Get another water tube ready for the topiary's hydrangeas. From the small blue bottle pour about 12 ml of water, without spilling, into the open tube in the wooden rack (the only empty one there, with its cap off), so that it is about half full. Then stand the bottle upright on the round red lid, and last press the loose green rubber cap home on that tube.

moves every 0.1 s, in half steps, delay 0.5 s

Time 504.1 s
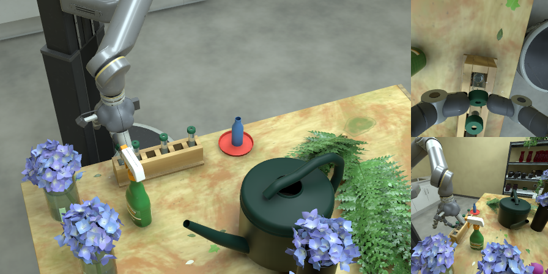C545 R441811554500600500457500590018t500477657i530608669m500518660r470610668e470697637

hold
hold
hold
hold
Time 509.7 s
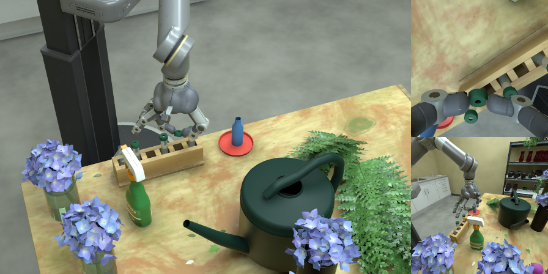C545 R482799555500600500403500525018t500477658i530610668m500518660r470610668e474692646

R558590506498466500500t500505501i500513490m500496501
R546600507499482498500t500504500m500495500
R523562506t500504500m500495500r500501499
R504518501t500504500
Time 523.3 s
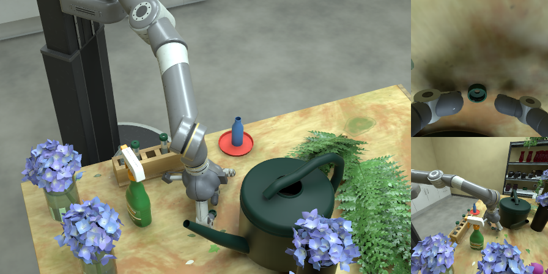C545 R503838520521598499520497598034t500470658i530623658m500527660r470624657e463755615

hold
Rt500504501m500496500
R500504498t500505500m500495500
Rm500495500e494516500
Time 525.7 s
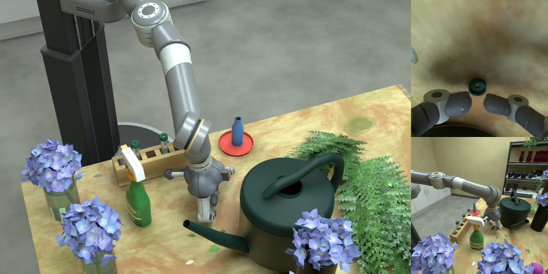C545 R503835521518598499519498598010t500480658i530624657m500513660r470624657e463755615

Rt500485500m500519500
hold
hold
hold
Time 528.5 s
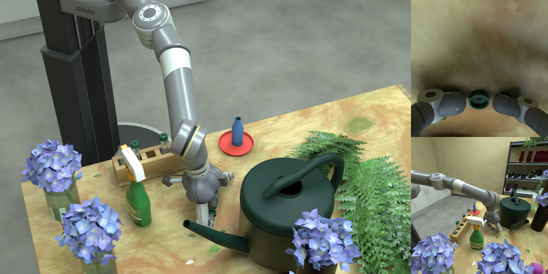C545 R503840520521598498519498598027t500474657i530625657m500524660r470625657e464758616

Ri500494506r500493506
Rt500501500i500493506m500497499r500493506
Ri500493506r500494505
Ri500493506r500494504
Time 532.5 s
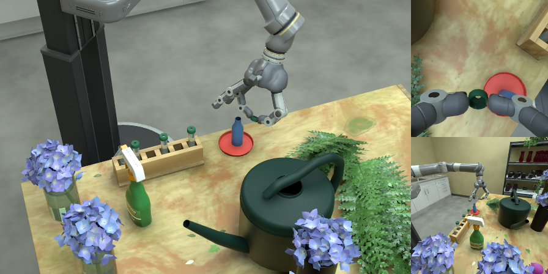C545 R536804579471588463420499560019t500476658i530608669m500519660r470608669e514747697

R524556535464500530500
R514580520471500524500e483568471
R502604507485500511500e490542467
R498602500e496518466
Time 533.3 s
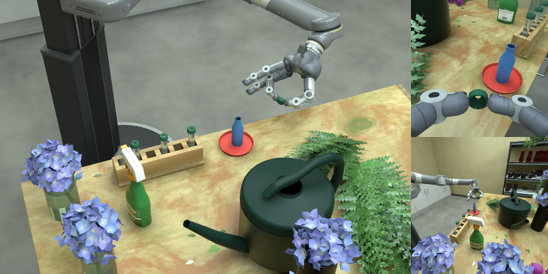C545 R553820604445537425419498558019t500476658i530608670m500519660r470608669e509781708

R500510500e501496496
hold
hold
Ri500501499m500497499r500502499
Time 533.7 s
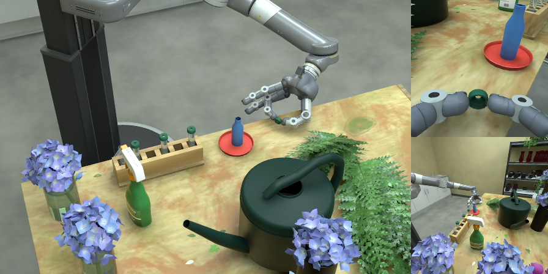C545 R553836604445536425419498559019t500476658i530608670m500519660r470608669e508784702

R500500500
Rr500503497
Rt500501500m500498500r500500499
Rt500499500i500500501m500499500r500499501
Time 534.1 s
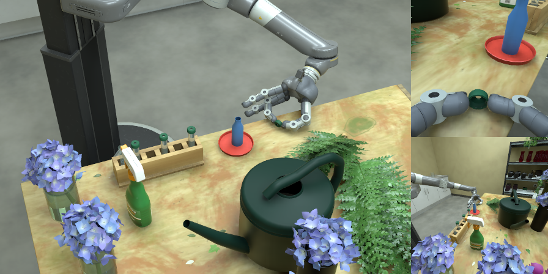C545 R553838604445536425419498558019t500476658i530609669m500519660r470610669e508783702

Rt500498500m500501500
Rt500497500m500503500r500504497
Rt500496500m500504499r500502498
Rt500495500i500503497m500506500r500505496
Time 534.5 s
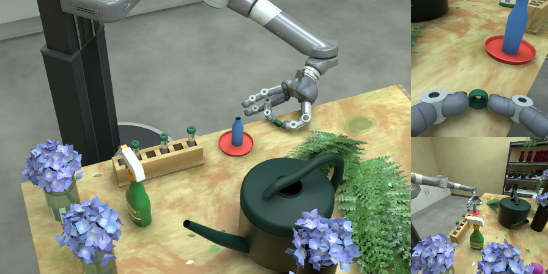C545 R553838604445537425419498558019t500476658i530610668m500519660r470612667e508783702

Rt500497500i500509493m500505500r500511492
Ri500511491r500511492
Ri500510492r500508494
Ri500507495r500505495
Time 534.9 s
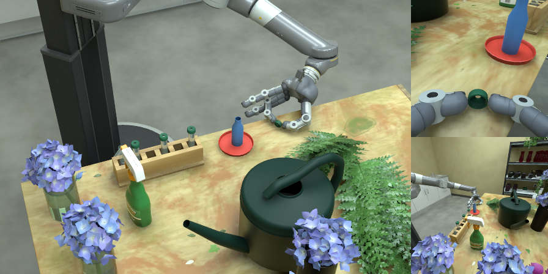C545 R553838604445537425419498559023t500474658i530610669m500520660r470609669e508783702

Ri500504497r500506495
Ri500502498r500507494
hold
hold
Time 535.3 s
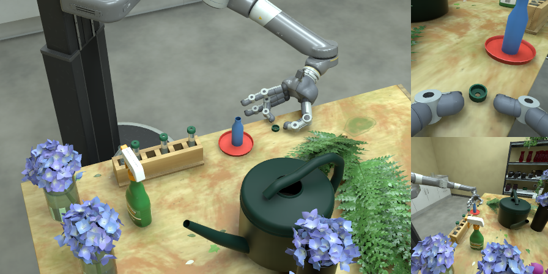C545 R553838604445537425419498559033t500471658i530619662m500526660r470616664e508783702

R495500495500498498500
R491500487501496494500
R489500485500494492500
R489500485500494492500e501492535
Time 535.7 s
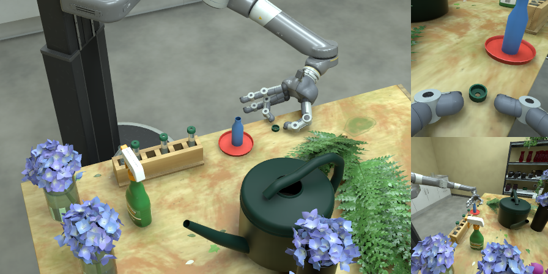C545 R553838604445537425419498559033t500470658i530624658m500527660r470623659e508783702

R490504489501494494500e501494529
R494504492e498498516
R497504495e497500505
R499502498
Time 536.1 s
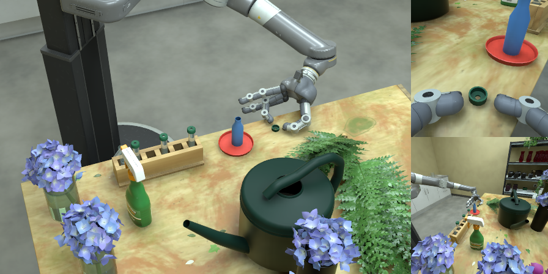C545 R552838602447538424418500557033t500470658i530624657m500527660r470624657e508783705

hold
R500502500t500501500
Rm500501500
hold
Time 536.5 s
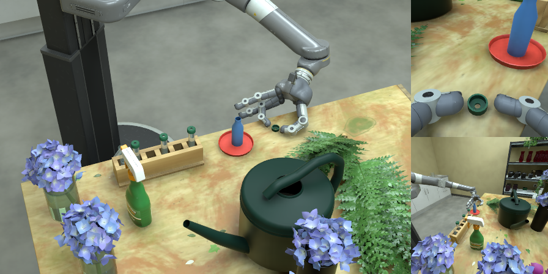C545 R550839599452541423416503554033t500470658i530624657m500527660r470624657e508782711

Rt500504500m500496500
Rt500505500
Rm500495500
Rt500503500m500495500
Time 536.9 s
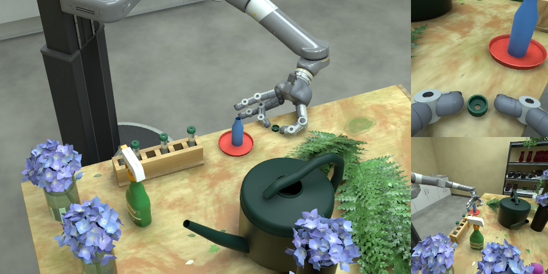C545 R550839599451541423416503554033t500470658i530624657m500527660r470624657e508782710

Rt500503500m500495500
Rm500495500
Rt500499500m500499500
Rt500500499i500498502m500497498r500499501
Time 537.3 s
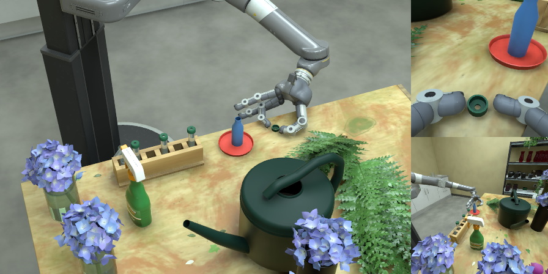C545 R550839599451541423416503554027t500474658i530624657m500524660r470624657e508782710

Ri500495504r500496504
Rt500502499i500494505m500496498r500494505
Ri500493506m500497499r500494505
Ri500494505r500495504
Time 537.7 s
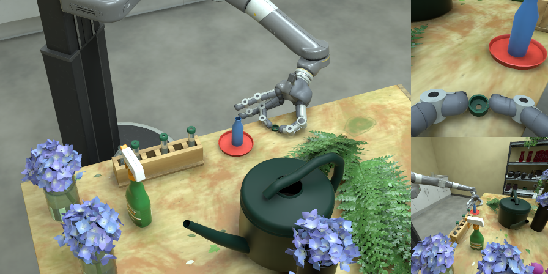C545 R550839599452541423416503554021t500476658i530624657m500520660r470624657e508782710

R500500500i500493505r500494504
R500492500503500497500i500493505
R500486500505500495500i500494504r500496503
R500488502505500497500i500497502r500496503
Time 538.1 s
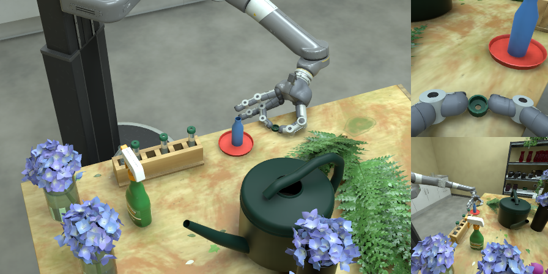C545 R550839599451541423416503554021t500475657i530619661m500519659r470620661e508782710

Rr500497502
Ri500501500
hold
R500500500503500497500
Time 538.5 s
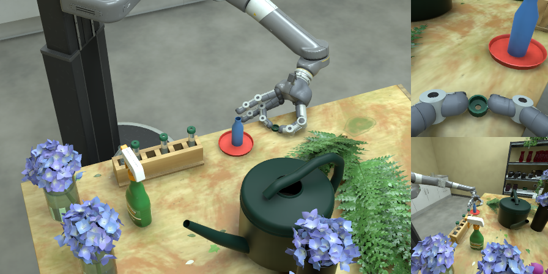C545 R550838599452543423416504554021t500475657i530611667m500519659r470613666e509780712

R502496500517500488500i500501499
R503494503534500480500
R503494505540500473500
R501496504540500473500i500499500
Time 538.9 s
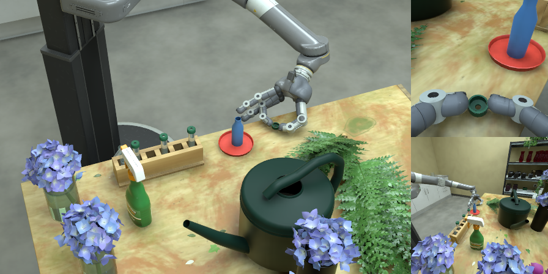C545 R550837600452544424416503554020t500476657i530611668m500519659r470610668e509780712

R501498504542500473500
R501498502542500473500
R503498503542500473500
R503498503542502471500
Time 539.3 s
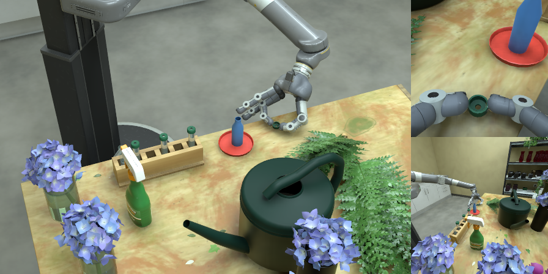C545 R550837600458562433417503555020t500476657i530611668m500519659r470610668e512766714

R501498502540502471500
R501498502540500473500i500500501
R501500504540500473500i500499501r500499501
R503500503540502471500
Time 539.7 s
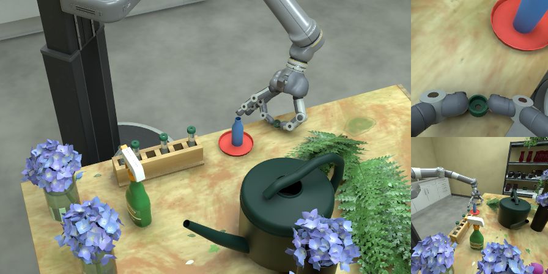C545 R551837602473586457417503556020t500476657i530610668m500519659r470610668e514746707

R501500502542502471500r500498501
R501500502542500471500
R501504502540500471500
R501504504540502473500
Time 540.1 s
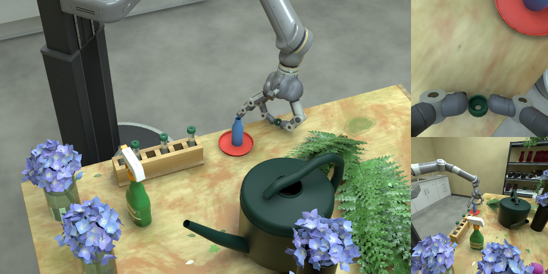C545 R552837603493599485418502557020t500476657i530611668m500519659r470610668e512730691

R501506504535502474500
R500506502530500479500
R500508502520500486500
R498510500
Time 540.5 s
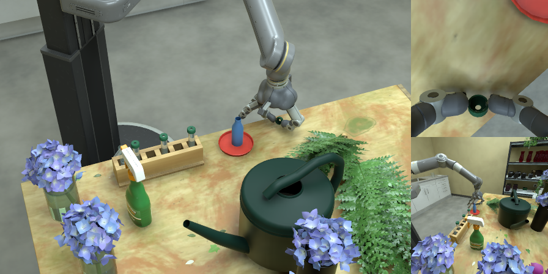C545 R553838605512599513419502558020t500476657i530609669m500519659r470608669e508724675

R500508502502500499500m500498500r500501499
R500506502
hold
Ri500501499m500497499r500502499
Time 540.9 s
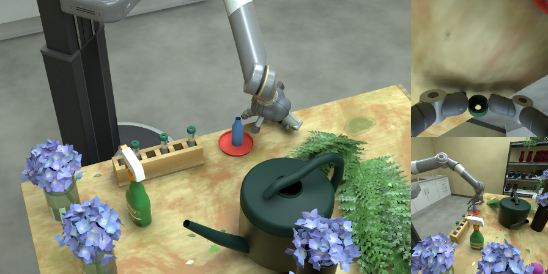C545 R554838606531587539420502560020t500476657i530609669m500519659r470608669e500726656

hold
hold
Rt500501500m500499500
Rt500500501i500499501m500500501r500499501
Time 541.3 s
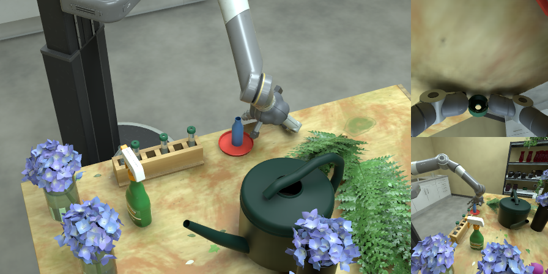C545 R554840606532586541420502560020t500476657i530609669m500519660r470608669e500727655

Rt500498500m500502500
Rt500497500m500503500
Rt500495500m500505500r500499500
Rt500494501i500504497m500507501r500504497
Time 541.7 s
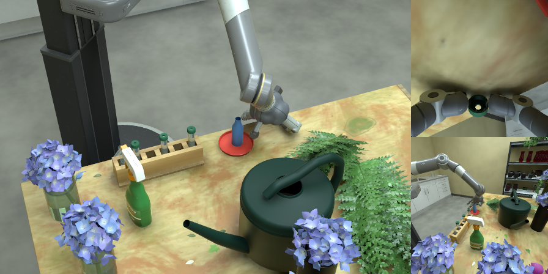C545 R554840606532586541420502560020t500476657i530610668m500519660r470610668e500727655

Ri500510493m500507501r500510493
Rt500495501i500512491m500507501r500512492
Ri500510492r500509493
Ri500507495m500505501r500506495
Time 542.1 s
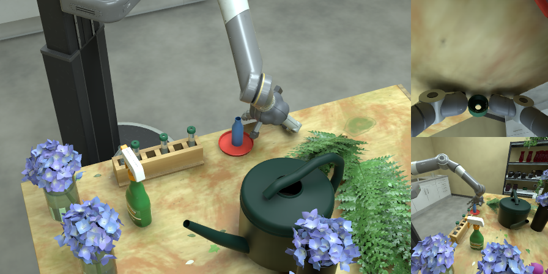C545 R554840606532586540420502560023t500474657i530609669m500521659r470610669e500727655

hold
Ri500502498m500503501
Rt500502500m500500501r500501499
Rt500505499i500497502m500495499r500498502
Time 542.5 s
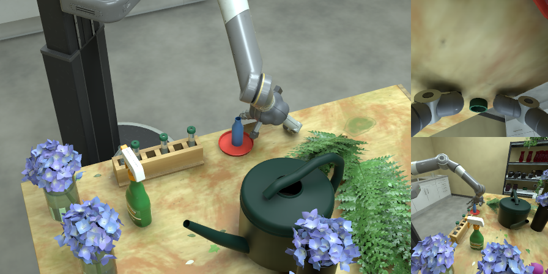C545 R554840606532586540420502560034t500469657i530619662m500527659r470620661e500727655

Rt500508498i500494505m500491497r500494505
Rt500509497i500492506m500488496r500493506
Rt500505499i500492506m500494498r500492506
R500498500495500505500t500496502i500506495m500506503r500505495
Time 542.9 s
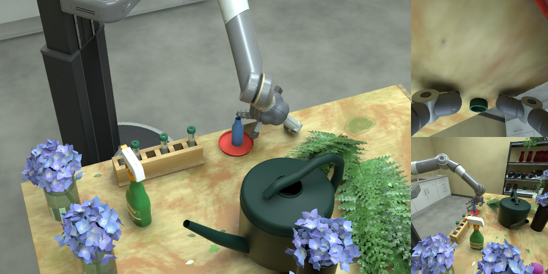C545 R554840606532586540420502560037t500468658i530624658m500529659r470624658e500727655

R500492500484500513500
R501490502474500520500i500507495m500507503
R501494502465500524500i500503498e537492590
R501498502462502528500i500501499
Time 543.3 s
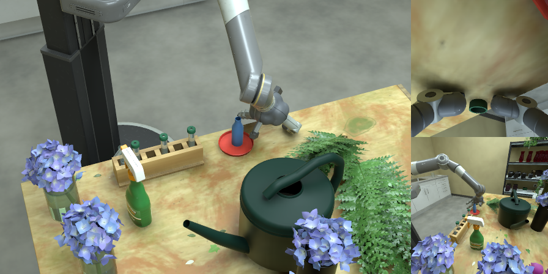C545 R554840606532586540420502560020t500476656i530617663m500519656r470618663e500727655

R501498504462502530500r500501500
R501500502461500532500
R503500503459500531500
R503500503460500529500
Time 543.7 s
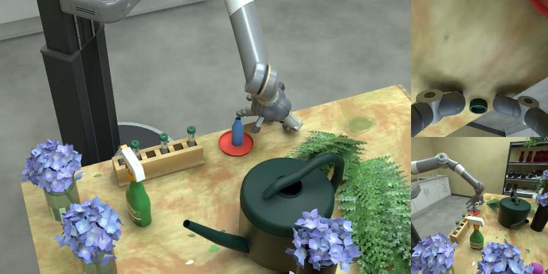C545 R554839606522593528420501560032t500471658i530624657m500526660r470624657e505724668

R503500503460500529500
R501502502459502531500
R501502502460502529500
R503502505460500529500
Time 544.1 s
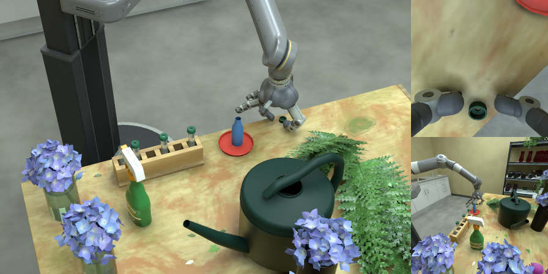C545 R553839606501600499420501560033t500470658i530624657m500527660r470625656e512729688

R501502504460500529500
R501502502460502529500
R501502502460502527500
R500504502462502528500
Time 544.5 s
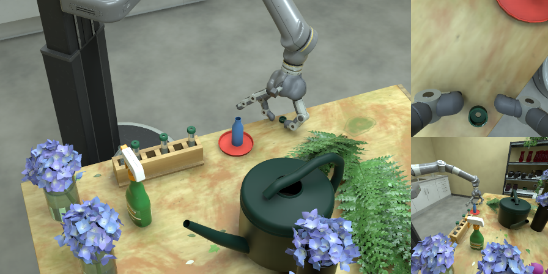C545 R553838605482595473420502560033t500470658i530625657m500527660r470625657e514740701

R498504500462502530500
R499506498467502527500
R499508498472502520500
R498506500482500514500
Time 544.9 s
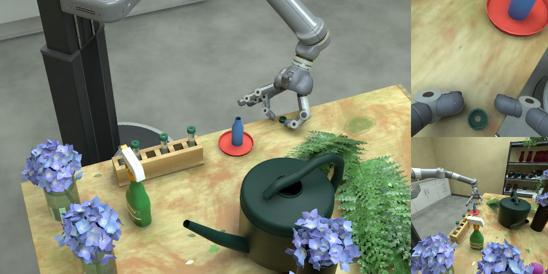C545 R554838606461573444420503560033t500470658i530625657m500527660r470625657e513763712

hold
hold
hold
hold
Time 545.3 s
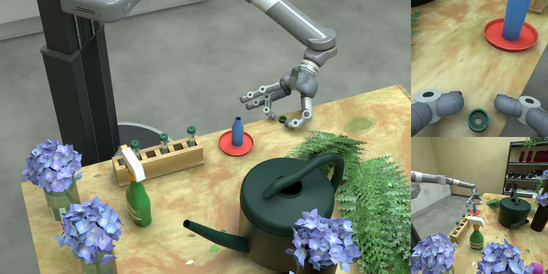C545 R554838605449550430420503560033t500470658i530625657m500527660r470625657e511775708

hold
hold
hold
Re503492497
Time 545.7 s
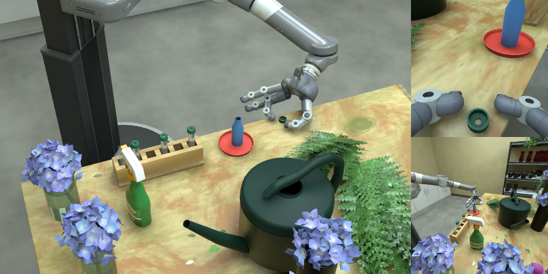C545 R553838605447541426420503560033t500470658i530625657m500527660r470625657e510780705

Re507482496
R500500500498500501500
R503502505495496503500
R508500510493492504500
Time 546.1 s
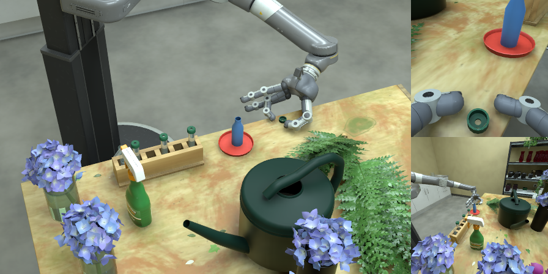C545 R553838605447541426420503560033t500470658i530625657m500527660r470625657e510780705

R509500515490492508500
R507502514488492507500
R506504508490492506500
R503502505493496502500
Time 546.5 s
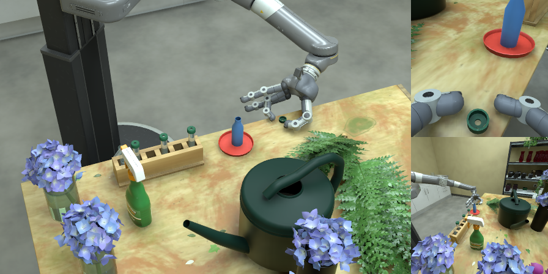C545 R553838605446540426420503560033t500470658i530625657m500527660r470625657e510778704

R501502502498498501500
R500502500
hold
hold
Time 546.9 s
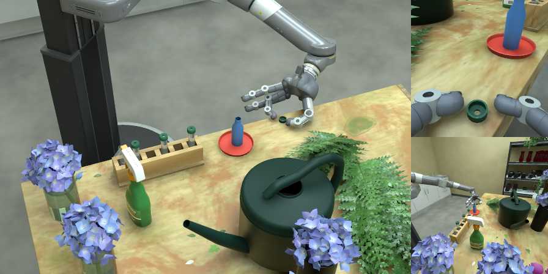C545 R555839608450532419416504554033t500470658i530625657m500527660r470625657e508782708

Rt500506500m500495500
hold
Rm500495500
Rt500503500m500495500
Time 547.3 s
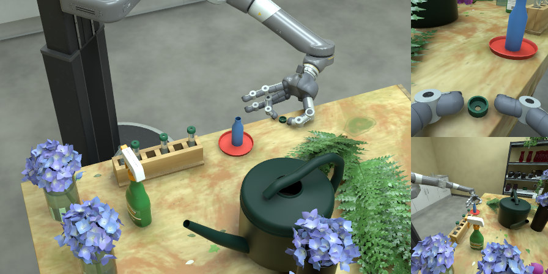C545 R556839608451529418415504552033t500470658i530625657m500527660r470625657e508783708

Rt500503500m500495500
Rm500495500
Rt500500499i500498502m500498499r500499501
Ri500495505m500498498r500496504
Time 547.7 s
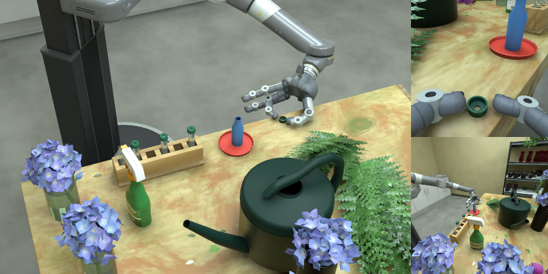C545 R556839608451529418415504552026t500474658i530625657m500524660r470625657e508783708

Rt500502499i500493506m500495498r500494505
Rt500503499i500492506r500493505
Ri500494505m500496499r500494505
Ri500493505r500493505
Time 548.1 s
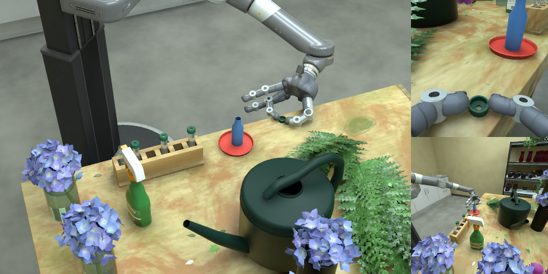C545 R556839609451530418415504552020t500476659i530625657m500520661r470625657e508783708

R500500500t500502499r500493505
R500492500i500498501r500497502
R500486500i500498501r500496502
Ri500498501
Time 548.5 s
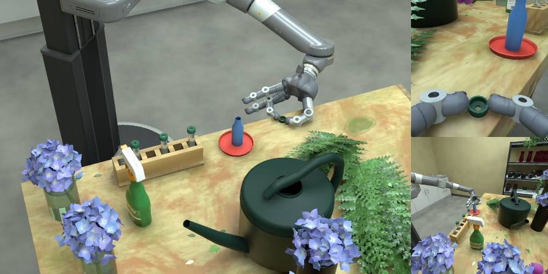C545 R556839609451530418415504552020t500476658i530616664m500519660r470617663e508783708

Ri500498501r500499501
hold
Ri500501500
R500498500502502499500
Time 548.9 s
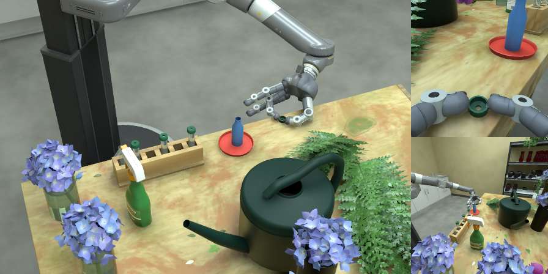C545 R556838608451530418415504552020t500476658i530611667m500519660r470612667e508782709

R500496500513510491500
R500494498525520483500r500501499
R500492498534526478500i500501499
R501492496538530472500
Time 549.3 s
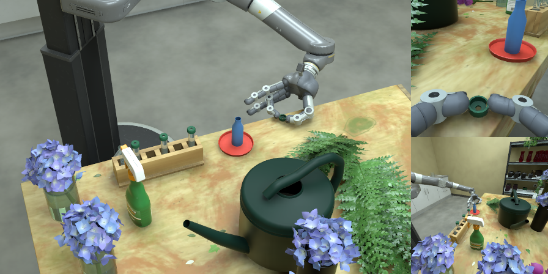C545 R556837609451530418415504552020t500476658i530609668m500519660r470610668e508782709

R500492498537530468500
R500494498533530465500i500499500r500499500
R500496498531532465500
R500496498530530462500
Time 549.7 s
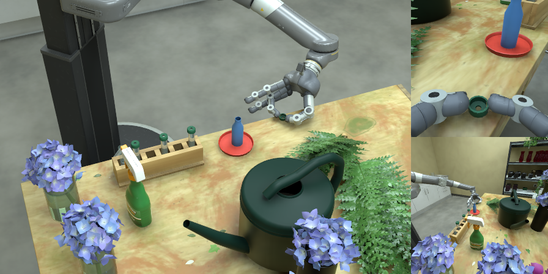C545 R556837609446544428421503562020t500476658i530611668m500519660r470610668e512773702

R499496496527530459500i500499501m500496498r500500501
R498496500525530459500r500499501
R499496498521530458500e500446502
R500496498519530455500i500499501
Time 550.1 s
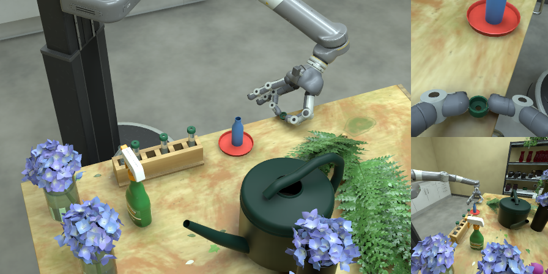C545 R556836609447573457439502579020t500476658i530610668m500519660r470610668e514759691

R500496498516526452500e499446512
R499496498512526451500
R498498500511524449500
R500498502509522449500
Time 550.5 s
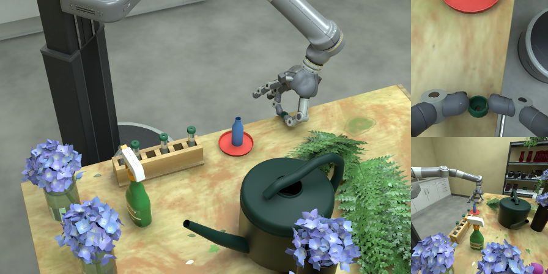C545 R556836609466593484459500591020t500476658i530609669m500519660r470609669e514746690

R500498502507520448500
R500498500505518446500
R500498500503518445500
R500498500501518447500
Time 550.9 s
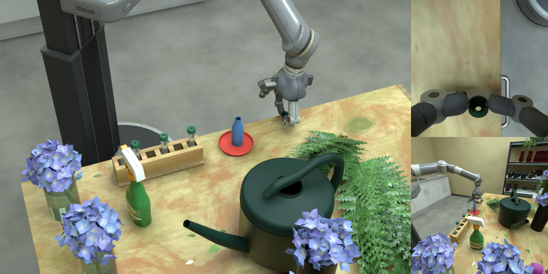C545 R557836609500600500480500598020t500476658i530609669m500519660r470609669e513733692

R500498500499518446500
R500500500497518446500
R502500500495520447500
R502502499492524449500e511542490
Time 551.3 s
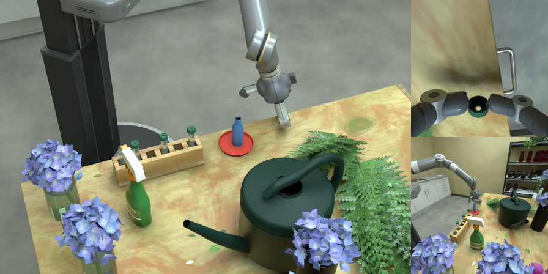C545 R558835610540592502495500600020t500476658i530609669m500519660r470609669e510720690

R502504499488524448500
R502506500484524449500e519578505
R500506498479526452500
R502506500479526453500
